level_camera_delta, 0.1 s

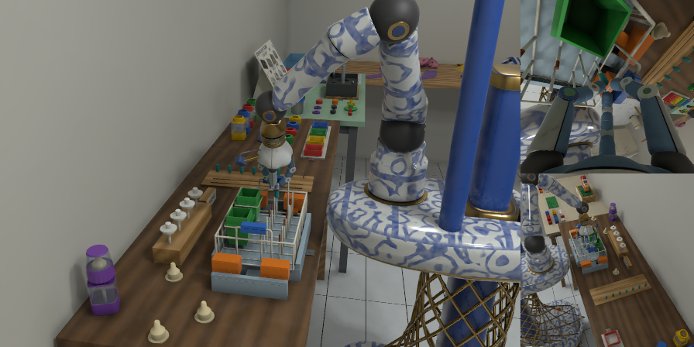R 41 547 1159, 7 93 35, 18 -36 92, 10, tips 0 -12 147, 15 5 146, -11 6 147. Base. Camera 686, 0 41 91, 100 1 0

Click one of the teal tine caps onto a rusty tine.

R500500503496500501491t500505500i495500501m505497500 B500500500
